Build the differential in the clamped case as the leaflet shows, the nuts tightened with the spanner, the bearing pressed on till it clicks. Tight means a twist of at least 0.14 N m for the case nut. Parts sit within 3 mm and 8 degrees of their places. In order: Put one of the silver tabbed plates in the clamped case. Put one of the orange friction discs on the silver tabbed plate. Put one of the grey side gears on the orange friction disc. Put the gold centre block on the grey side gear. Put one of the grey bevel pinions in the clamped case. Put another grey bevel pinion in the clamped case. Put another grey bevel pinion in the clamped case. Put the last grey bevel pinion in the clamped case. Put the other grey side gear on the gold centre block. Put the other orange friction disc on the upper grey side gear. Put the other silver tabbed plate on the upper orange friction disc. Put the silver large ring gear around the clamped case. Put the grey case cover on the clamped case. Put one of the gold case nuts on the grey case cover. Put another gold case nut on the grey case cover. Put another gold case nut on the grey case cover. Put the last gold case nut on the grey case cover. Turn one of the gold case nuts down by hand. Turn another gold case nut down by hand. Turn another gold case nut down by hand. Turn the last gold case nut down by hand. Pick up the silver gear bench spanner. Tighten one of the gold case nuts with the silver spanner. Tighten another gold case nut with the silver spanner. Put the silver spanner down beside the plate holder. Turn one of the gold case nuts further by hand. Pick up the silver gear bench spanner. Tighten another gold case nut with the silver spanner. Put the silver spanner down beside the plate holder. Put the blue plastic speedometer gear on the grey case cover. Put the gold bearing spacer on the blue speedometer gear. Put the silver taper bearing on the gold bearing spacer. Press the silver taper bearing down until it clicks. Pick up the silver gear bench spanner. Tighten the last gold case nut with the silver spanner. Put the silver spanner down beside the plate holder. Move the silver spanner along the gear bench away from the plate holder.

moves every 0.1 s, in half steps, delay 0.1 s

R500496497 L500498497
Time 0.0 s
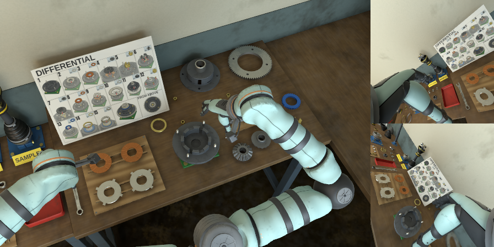C558 R516707381500600500432500573081t513490603i518589604m503590605e583703330 L418699345500600500568500426080t513510603i518411604m503411605e389657267

B501497498
B502490494
L501496499 B504481489
B507471483
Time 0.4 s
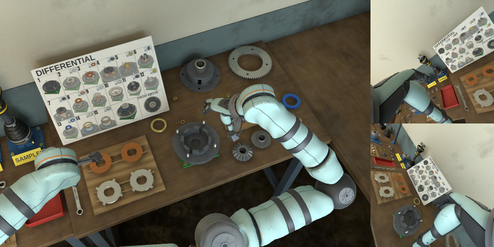C558 R520706383500600500433500575081t513490603i518589604m503590605e587703332 L421699349500600500566500425080t513510603i518411604m503411605e392657272

B509461477
B510453473
B511447469
B512441465
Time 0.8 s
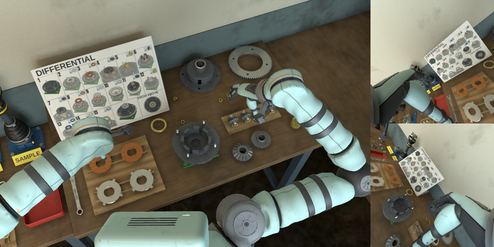C558 R543707398500600500440500580081t513490603i518589604m503590605e605703340 L442699371500600500560500420080t513510603i518411604m503411605e406657296

B512437463
B513435462
B513434461
B513434461
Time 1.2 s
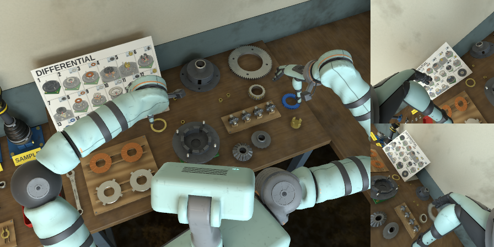C558 R578707413500600499449500586081t513490603i518589604m503590605e632703348 L475699398500600500550500414080t513510603i518411604m503411605e430657327

B513436463
B512441465
B511445468
B510452472
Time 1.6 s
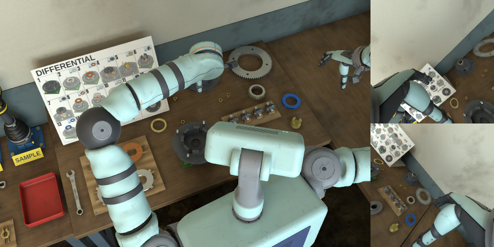C558 R612707423500600499459500591081t513490603i518589604m503590605e658703353 L507699420500600500541500409080t513510603i518411604m503411605e455657354

B509460476
B507468481
B505477486
B503487492
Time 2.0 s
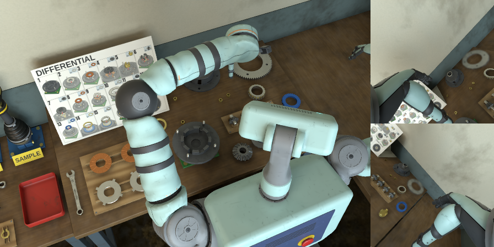C558 R631707427500600499465500594081t513490603i518589604m503590605e673702354 L527699430499600500535500406080t513510603i518411604m503411605e469657367

hold
hold
hold
hold
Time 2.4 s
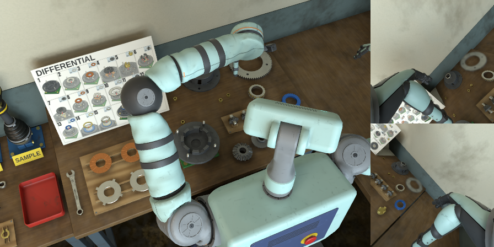C558 R631706427500600500465500594081t513490603i518589604m503590605e674702354 L527699430500600500535500406080t513510603i518411604m503411605e471657368

R506500500
hold
hold
hold
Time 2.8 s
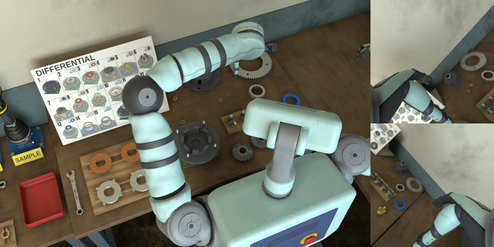C558 R632707427500600499465500594081t513490603i518589604m503590605e674703354 L528699431500600500535500406080t513510603i518411604m503411605e471657369

hold
R499488496e498470480 L499490496e506490497
R502474496e493426456 L502474493e511470488
R502460493501500501500e490398450 L503456492501500501500e514456482
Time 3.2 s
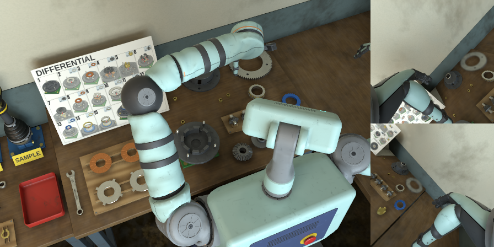C558 R632704427500600499465501594081t513490603i518589604m503590605e673695350 L528697430500600500535500406080t513510603i518411604m503411605e472654367

R499448490e488392457 L500446492e514450482
R499444493e488396468 L497444494e512450484
R499452499e491414481 L496454498501500499500e509458489
R499460501e494428487 L496462501e507462493
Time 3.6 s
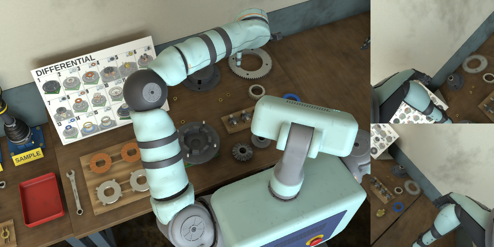C558 R632693426499600500465500594081t513490603i518589604m503590605e671673342 L528685429499600501535501406080t513510603i518411604m503411605e475643363

R496462501e495432488 L499462501e507462493
R497460500e495432488 L500460500e509462495
R500458497e493432490 L499460499500500500500e509462495
R499460496e492432491 L497462497e509462495
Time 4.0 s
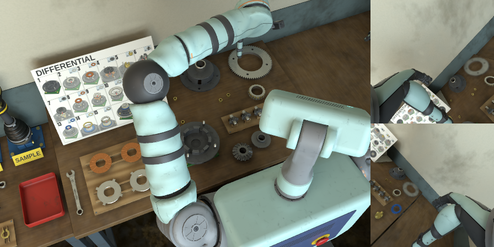C558 R632685427499600500465500594081t513490603i518589604m503590605e670658340 L528677430499600501535501406080t513510603i518411604m503411605e476634361

R497468497e492434494 L496470498e506466497
R497482500e493444495 L497484500499500499500e503476500
R496494501499500499500e493470498 L497496500
R497498500
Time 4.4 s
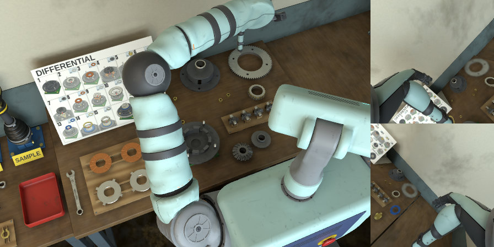C558 R632681427500600499465501594081t513490603i518589604m503590605e668646339 L528674430500600500535500406080t513510603i518411604m503411605e477629361

hold
hold
hold
Lm500501500
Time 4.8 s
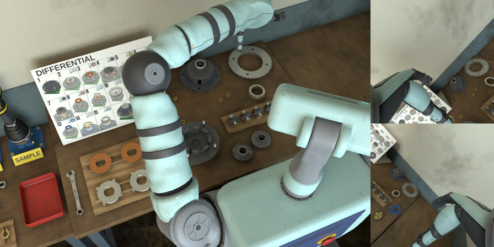C558 R632681427500600499465501594081t513490603i518589604m503590605e668647338 L528674431500600500535500406080t513510603i518411604m503411605e477629361

Li498500500m500513500
Li497500500m500540488
Li496500500m501546471
Li497500500m502534461
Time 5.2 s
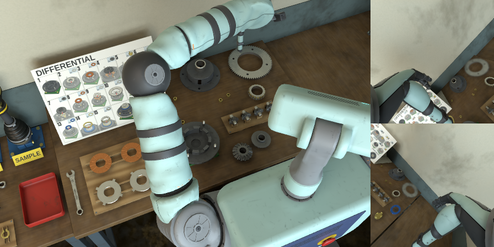C558 R632681427500600499465501594081t513490603i518589604m503590605e668647339 L528674430500600500535500406068t513510603i515411604m504449593e477629361

Lm502515470
hold
Lm500501495
Lm500500498
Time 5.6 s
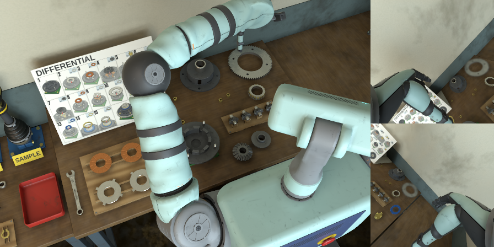C558 R632681427500600499465501594081t513490603i518589604m503590605e668647338 L528674430500600500535500406061t513511603i513411604m505463563e477629361

Rm500499500 Lm500500499
Ri498500500m500487500
Ri497500500m500460488
Ri496500500m501454471
Ri497500500m502465461
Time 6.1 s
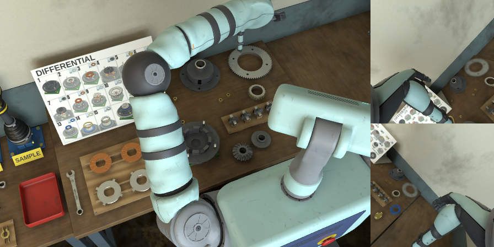C558 R632681427500600499465501594073t513490603i516589604m503561600e668647339 L528674430500600500535500406061t513511603i513411604m505463563e477629361

Rm502485470
hold
hold
Rm500500498
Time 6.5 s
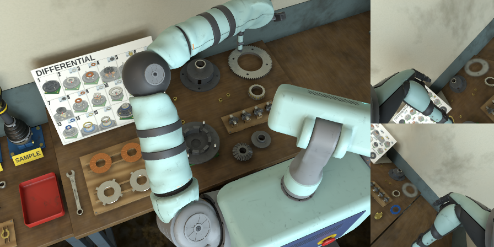C558 R632681427500600499465501594061t513490603i513589604m505537564e668647338 L528674430500600500535500406061t513511603i513411604m505463563e477629361

L495504494500504500500t500495501i500505501
L487516488500508500500t500491500i499510499
L474534477501518499500t500489495i500512493
L459558467503530500500t500487489i500511489
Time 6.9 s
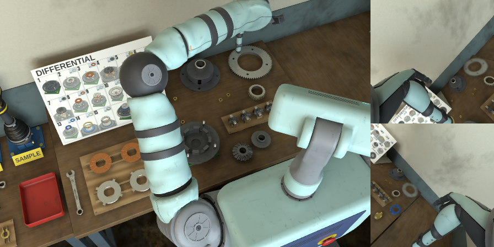C558 R632681427500600499465501594061t513489603i513589604m505537563e668647338 L526677429500600500530500405049t513504604i513420605m505463563e471631360

L451574460503536500500t500488488i500509488
L447580456501538499500t500488491i500510493
L449580455501540499500t500491496i500506498
L450580456501540499500t500495499i501505499m500500499
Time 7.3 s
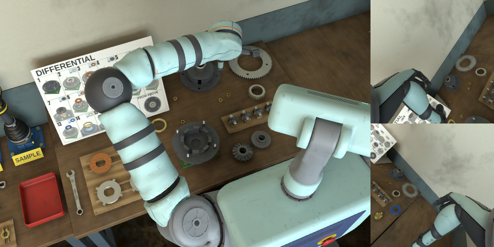C558 R632681427500600499465501594061t513489603i513589604m505537563e668647339 L516693421500600502503502400026t513488592i513434592m505463563e450643357

L450582456500540500500t500498499m500501500
L450582456500540500500t500496498i501506497m500500499
L449582457500540500500t501485495i502516493m500500498
L447582456501540499500t501499500i500501500m500500501
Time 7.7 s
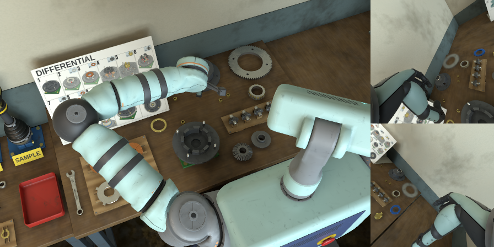C558 R632681427500600499465501594061t513489603i513589604m505537563e668647338 L505712412501600503472503404018t513482590i514440590m505464562e433659348

L447582456501540499500t501496500i501504500m500500499
L449582457503540500500t500506502i499492503m500500501
L450580456501540499500
L450582456501540499500
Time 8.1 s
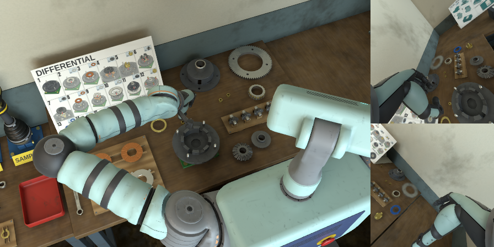C558 R632681427500600499465501594061t513489603i513589604m505537563e668647338 L494731403503600504445505417014t514479590i515442590m505464562e423672335

L449582457501540499500
L449582457500542500500
L448582460500542500500
L448582460501542499500
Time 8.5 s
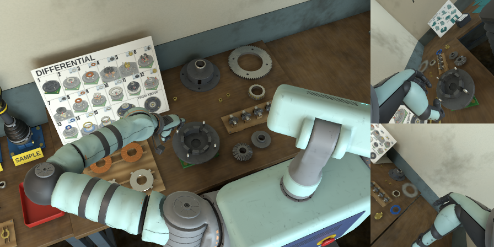C558 R632681427500600499465501594061t513489603i513589604m505537563e668647339 L483749394506600503422506437018t514482590i514439591m505464562e419681325

L449582457501542499500
L450580456503542500500
L451580458503540500500
L453578459501540499500
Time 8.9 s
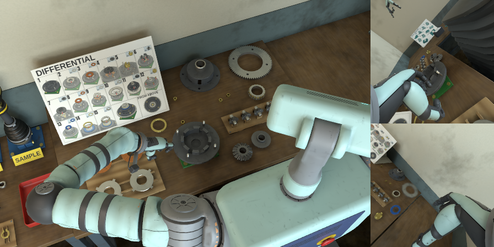C558 R632681427500600499465501594061t513489603i513589604m505537563e668647339 L472768385508600502407508464018t514482590i514439591m505464562e418694319

L461564465501534499500
L473544476503524500500e505524503
L485524486501514501500
L495506494
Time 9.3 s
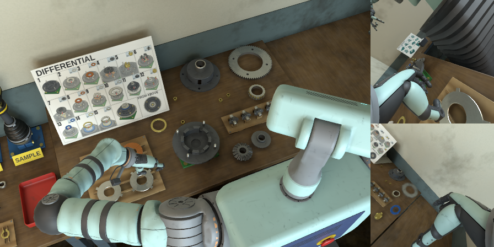C558 R632681427500600499465501594061t513489603i513589604m505537563e668646339 L464781378510600502402510485018t514482590i514439591m505464562e419700319

hold
hold
hold
hold
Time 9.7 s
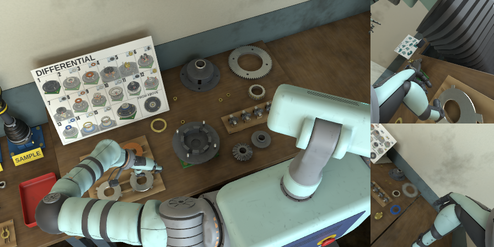C558 R632681427500600499465501594061t513489603i513589604m505537563e668646339 L464782378509600501401509486018t514482590i514439591m505464562e419700319

hold
hold
L500494497
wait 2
L501496499
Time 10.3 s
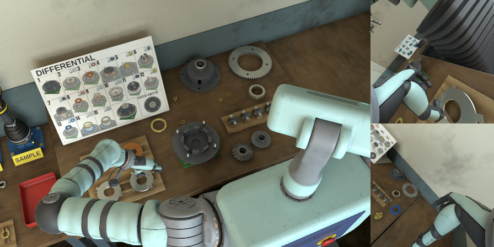C558 R632681427500600499465501594061t513489603i513589604m505537563e668646339 L464781378509600501401509486018t514482590i514439591m505464562e419700319

hold
L500498497
L499508496
L496518493
L496526493
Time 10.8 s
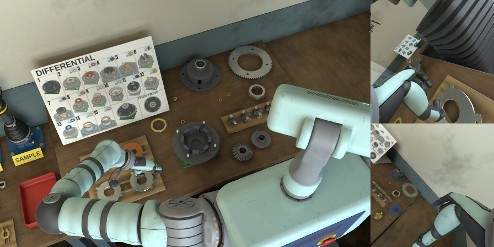C558 R632681427500600499465501594061t513489603i513589604m505537563e668646339 L463783378509600502401509486018t514482590i514439591m505464562e419701319

L497528494
L499522496
L500516497499498501500
hold
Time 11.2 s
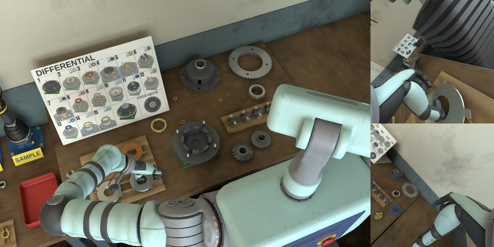C558 R632681427500600499465501594061t513489603i513589604m505537563e668646339 L463789377509600501401509486018t514482590i514439591m505464562e420705319

hold
hold
Lt501495500i500505500
hold
hold
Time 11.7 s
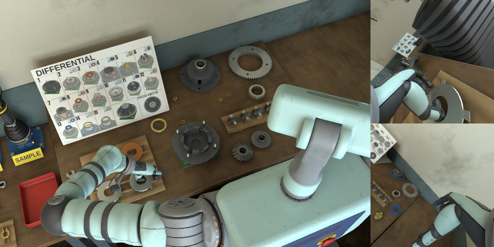C558 R632681427500600499465501594061t513489603i513589604m505537563e668646339 L463789377509600501401509485015t514480591i514441591m505464562e420705319

Li500504500
Li500504501
Lt499503500i500502501
L500498497t499500499i500501499
Lt500497498i501503497m500500498
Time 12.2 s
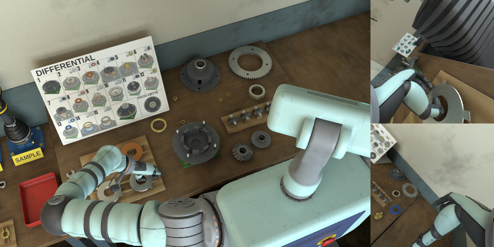C558 R632681427500600499465501594061t513489603i513589604m505537563e668646339 L463789377509600501401509485012t514479591i514445592m505464562e420705319

Lt501495498i501504497m500500497
Lt501495499i501505499
Lm500500497
Lt500496499
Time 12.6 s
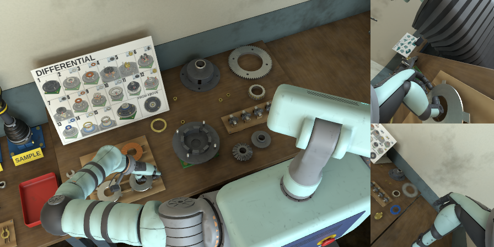C558 R632681427500600499465501594061t513489603i513589604m505537563e668646339 L463789377509600501401509485009t515477590i515446591m505464559e420705319

Lt500495499i501505499m500500497
Lt500497499i500504499
Lm500500498
L500492500
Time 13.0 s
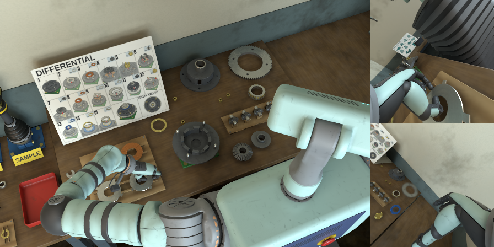C558 R632681427500600499465501594061t513489603i513589604m505537563e668646339 L463789377509600501401509485009t515476590i515446591m505463556e420705319

L500480500
L510466505501500499500
L527452516502498496500
L544438525500494494500
